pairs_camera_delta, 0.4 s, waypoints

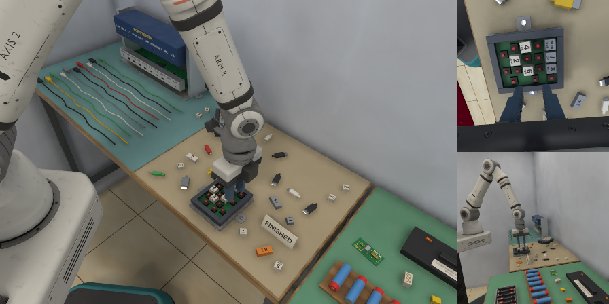R 15 92 749, -5 72 69, 68 -48 55, 28. Base. Camera 1479, 4 -72 -69

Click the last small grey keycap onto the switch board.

position x=+53 y=+9 z=-7 rotation rx=-1.5 ry=+22.1 rz=+21.0 | base forward=+0 left=+0 turn_left=+0.0
